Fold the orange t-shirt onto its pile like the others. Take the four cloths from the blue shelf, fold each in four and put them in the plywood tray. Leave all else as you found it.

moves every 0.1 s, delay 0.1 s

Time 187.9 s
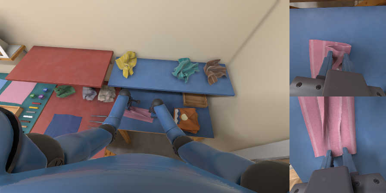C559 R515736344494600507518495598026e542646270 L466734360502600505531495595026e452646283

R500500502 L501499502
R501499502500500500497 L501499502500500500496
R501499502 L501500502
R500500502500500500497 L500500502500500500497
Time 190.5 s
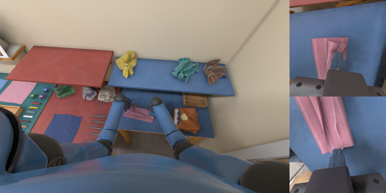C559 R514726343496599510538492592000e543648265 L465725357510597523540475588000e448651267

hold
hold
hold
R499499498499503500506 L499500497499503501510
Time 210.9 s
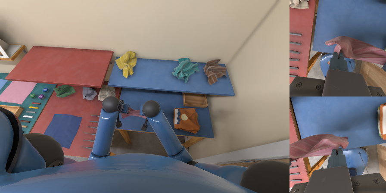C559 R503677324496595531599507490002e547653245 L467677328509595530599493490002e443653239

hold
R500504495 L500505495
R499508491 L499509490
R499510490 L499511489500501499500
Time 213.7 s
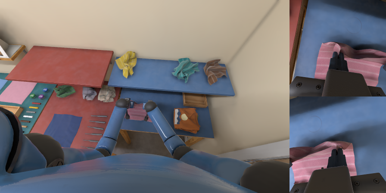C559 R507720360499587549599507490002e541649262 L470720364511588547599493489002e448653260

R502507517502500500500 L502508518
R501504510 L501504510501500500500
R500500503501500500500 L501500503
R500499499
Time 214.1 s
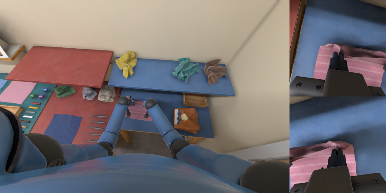C559 R507722365499586550599507490002e540647265 L471723368511587549599493489002e449652264

hold
hold
hold
hold
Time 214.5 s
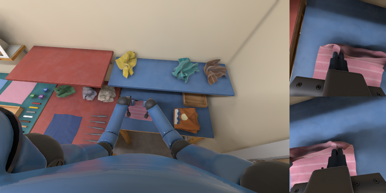C559 R507722365499586551599507490002e540648266 L471722369511587549599493489002e449652264

R500496496497500499500 L498496496498500500500
R499491492494500499500 L497491492495500501500
R498490489494501499500 L496490489494501502500
R498492487494501499500 L496492488494501502500
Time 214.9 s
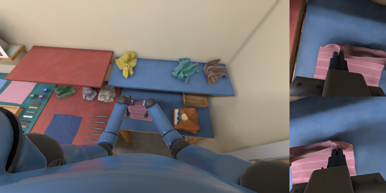C559 R507719362500589545599505489002e540648265 L470719366510589544599494488002e449652263

R498494486493500499500 L497495487494501502500
R498496486493500499500 L497496487494501502500
R497499485493501500500 L496499486493501502500
R497502482492501501500 L496501484492501502500
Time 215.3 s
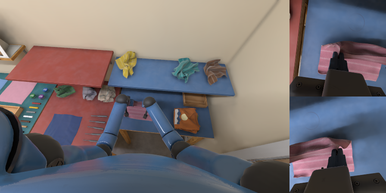C559 R506718355502594535599503487002e539648264 L468718360508593535599496487002e448652262

R497503480491500501500 L496503482491501501500
R497504479491500501500 L495504480491501501500
R496505479491501501500 L495505480491501501500
R496506479491501501500 L496506481491501501500
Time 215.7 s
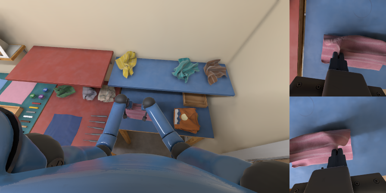C559 R504719347500597524599503486002e540648263 L467719352507597523599496486002e448652261

R496508479491501501500 L496508481491502501500
R496510480491501502500 L496511482492502501500
R497512483492501502500 L496513485492501502500
R498514487493500501500 L497513488492501502500
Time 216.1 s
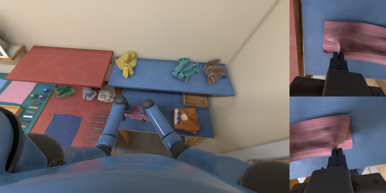C559 R502724338498600509599503484002e540648263 L465724344505599509599496484002e448652261

R499514494494500501500 L499513494494500501500
R500513499495500501500 L500513498496500500500
R500513501496500500500 L500513500497500500500
R500512500497500500500 L500512500497500501500
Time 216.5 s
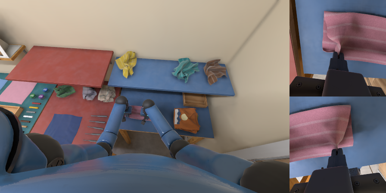C559 R502730336497600501599503484002e538647267 L464730342504600501599496484002e448652265

R500506500 L500507500
hold
hold
hold
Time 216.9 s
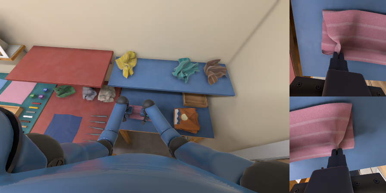C559 R502732336497600500599503484002e537646268 L464732342503600500599497484002e449651266

R500505500500500499500 L500504500
R500510500500500498500 L499509501500500502500
R500509500 L499509501
R501507499500500498510 L499506501500501502510
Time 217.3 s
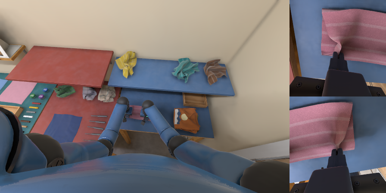C559 R502735336499600500599501484002e536645270 L464735342502600500599498484002e449651268

R503504499500500499507 L498503501500501502507
R503501499500500500515 L497501501500500501515
R505500499 L496500501
R506500499500500500513 L494501501500500500518
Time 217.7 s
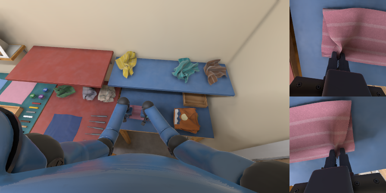C559 R503736336500600500599500484010e536645270 L463736343500600499599500483013e449651269

R506501499 L493501501
R506501498500500500521 L494500501500500500508
R505500499 L495500500
R504499499 L496500500
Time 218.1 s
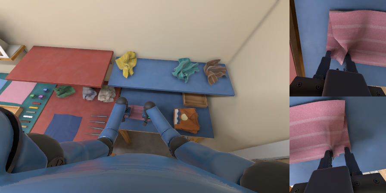C559 R506737335500600500599500484033e538646269 L460737343500600499599500483034e449651269

R503499499
L498499500
R502497500 L498497500
R502493499 L498493499
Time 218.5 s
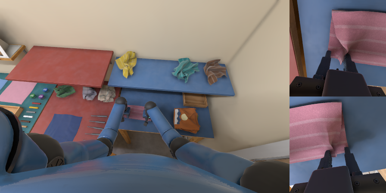C559 R507736335500600500599500484033e538647268 L459736343500600499599500483034e448651269

R502488498 L498488499
R503483497 L497483498
R503478497 L496477498
R503476497 L496476498
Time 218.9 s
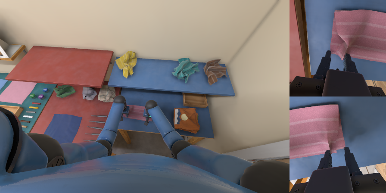C559 R508730334500600500599500484033e540648265 L458730342500600500599500483034e448651266

R502484498 L498485499
hold
L500500500
hold
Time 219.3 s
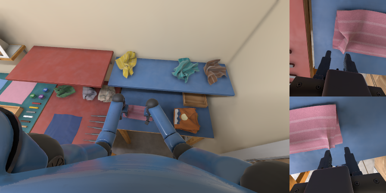C559 R509725333500600500599500484033e541649262 L457725342500600499599500483034e448652265

hold
hold
R498495501501500500503 L498492497501500499500
R496491502501500500505 L496483494502500499500
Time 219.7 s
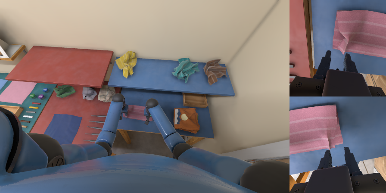C559 R509725333500600500599500484033e541649262 L457724342500600500599500483034e448652264

R494487502502500500500 L494474491503500500500
R492483502502500500508 L493467489504500500500
R492484501502499499500 L493463490505500499500
R492486500501499499503 L494462492505500499500
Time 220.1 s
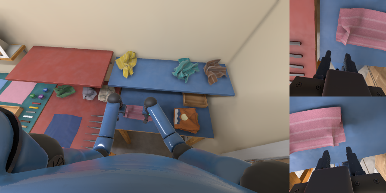C559 R506718335500600503599501484041e541649262 L454712338501600505599500483034e446653257

R494491498 L495462498506499499500
R494494498500500500503 L495462503507499499500
R494496497500500499500 L496461506508499499500
R493496498500500499504 L496461508508498499500
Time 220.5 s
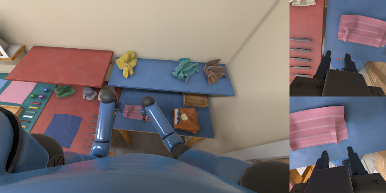C559 R503715334501600504599500484047e540649261 L452695338503599515599500484034e446653251

R491495501501500499500 L495462507508498499500
R489493504501499499503 L495461506508499499500
R487490506501499500500 L496461506509499499500
R485488508502500500503 L496461506509498499500
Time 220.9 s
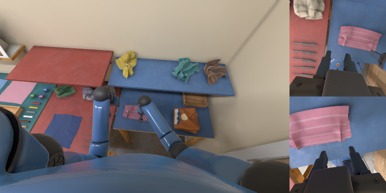C559 R499712335502600505599498485054e538648263 L450677341504596528599500487034e446653251

R483487510502500500500 L496461506509498499500
R482487511502499501500 L496462507510499499500
R484488510502499501500 L497469507508499499500
R488492506 L498479505506499499500
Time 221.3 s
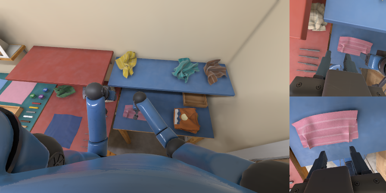C559 R491706339501600508599500486057e534646267 L448660344505591542599500489034e446653253

R494496503501500500500 L499489503
R499498501501500500503
R500499500
hold
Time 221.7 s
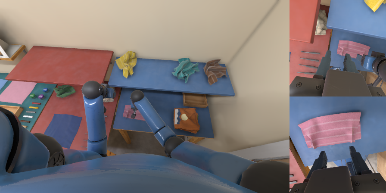C559 R489705340502600509599500486057e532645268 L448656345505589545599500490034e446653255

L500500500
hold
hold
hold
R500502500 L500502500
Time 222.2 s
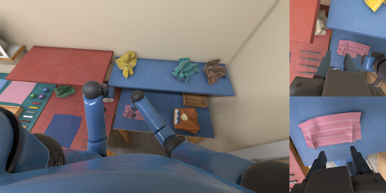C559 R489705340502600509599500486060e532645268 L448656345505589545599500490034e446653255

R500508500e500507500 L500507500e500507499
R500515500e500516500 L500515499e500516500
R501522499e500521500 L500522499e500521498
R500526500e500520500 L500526500e500521496
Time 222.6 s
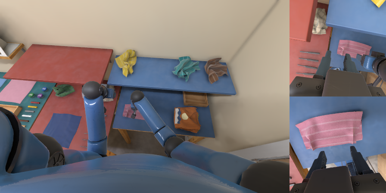C559 R489706340502600509599500486060e532645268 L448657345505589545599500490034e446653254

R500523500e500520501 L500523501e500520498
R500519500e500520501 L500519500e500520500
R500518500e500520500 L500518500e500520500
R500518500e500520500 L500518500e500520500
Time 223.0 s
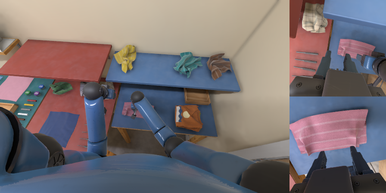C559 R489707340502600509599500486060e532644268 L448658345505589545599500490034e446652254

R500518500e500520500 L500518500e500520501
R500514500e500520500 L500514500e500520504
R500507500e500513500 L500507500e500513504
hold
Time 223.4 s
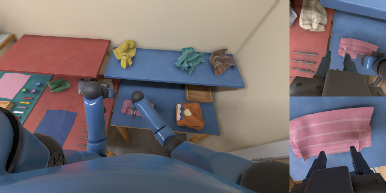C559 R489705340502600509599500486060e532645268 L448656345505589545599500490034e446653255

hold
hold
hold
R497502509498500500500
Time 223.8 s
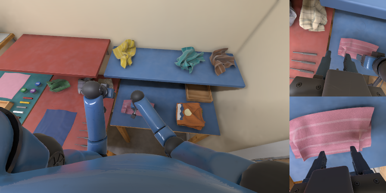C559 R489705341501600509599500486060e532645269 L448656345505589545599500490034e446653255

R494505518496500501500
R493506519496501501500
R494507516496501500500
R495506513496500500500
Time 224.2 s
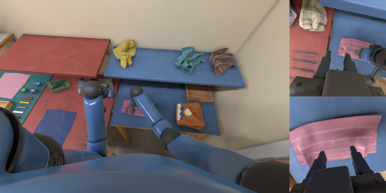C559 R486707347501600504599500485060e529641276 L448656345505589545599500490034e446653255

R496506509497500501500
R498506505 L501499499
R499507502
R500508501
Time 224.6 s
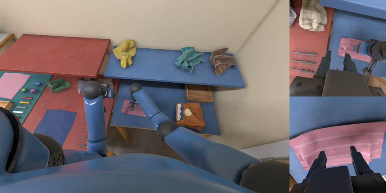C559 R485711351500600500599500485060e525635284 L448656345505589545599500490034e446653255

R500507501
R500504501
hold
hold
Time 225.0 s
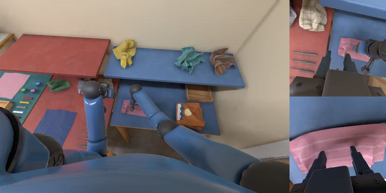C559 R485713351500600500599500485060e525634285 L448656345505589545599500490034e446653255

hold
R500500499
R500502500
R500504500
R500504500
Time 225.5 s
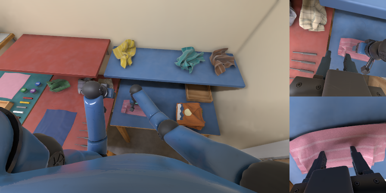C559 R485714351500600500599500485060e524634285 L448656345505589545599500490034e446653255

R500504500
R500504500
R500504499
R500504499
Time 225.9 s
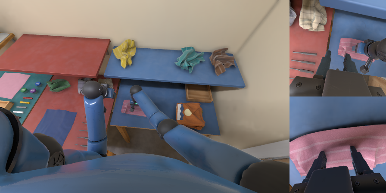C559 R485716351500600500599500485060e524634285 L448656345505589545599500490034e446653255

R500504500500500500497
R500504500500500500496
R500504500499500500509
hold
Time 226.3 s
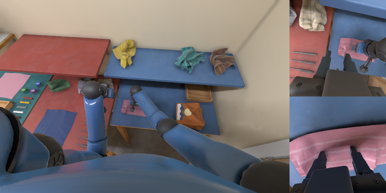C559 R485716352500600500599500485060e524633286 L448656345505589546599500490034e445653255

R500504499500500500496
R501504499
hold
hold
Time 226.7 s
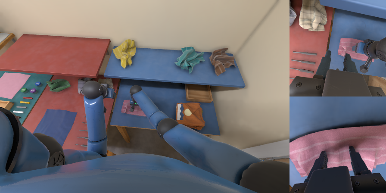C559 R485716352500600500599500485055e524633286 L448656345505589545599500490034e446653255

R501503499500500500494
hold
R501504499
hold
R501504499499500500495
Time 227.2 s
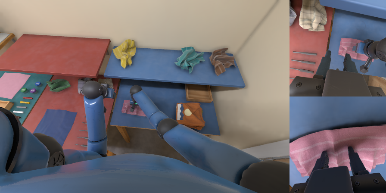C559 R485716352500600500599500485049e524633286 L448656345505589545599500490034e446653255

hold
hold
hold
R501505499500500500494
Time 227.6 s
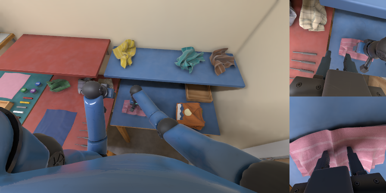C559 R485716352500600500599500485045e524633286 L448656345505589545599500490034e446653255

hold
hold
R501504499
R501504499500500500495
hold
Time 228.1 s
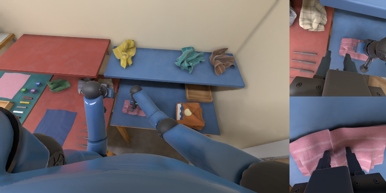C559 R485716352500600500599500485039e524633286 L448656345505589545599500490034e446653255

hold
hold
R501504499499500500495
hold
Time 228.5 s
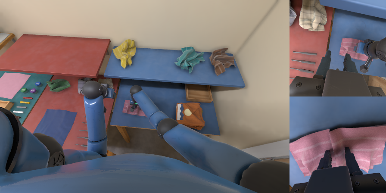C559 R485716352500600500599500485030e524633286 L448656345505589545599500490034e446653255

hold
hold
R501505499500500500494
hold
R501504498
